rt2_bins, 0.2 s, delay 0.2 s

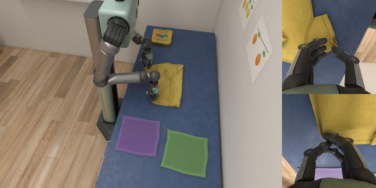R 295 -175 817, -3 -1 -100, 100 1 -3, 0, tips 0 -1 142, 23 -3 142, 0 14 149, -23 -3 142. L 202 151 836, 0 -1 -100, -100 0 0, 13, tips 0 16 145, 23 -13 146, 0 -14 147, -23 -13 146. Base. Camera 380 -1187 2071, -11 63 -77, 99 17 0

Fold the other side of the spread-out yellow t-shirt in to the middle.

0 128 128 128 128 128 128 255 128 128 128 128 128 128 128 128 128 128 128 128 126 127 128 128 128 128 213 128 129 128 128 127 128 128 127 128 128 127 128 128 128 128
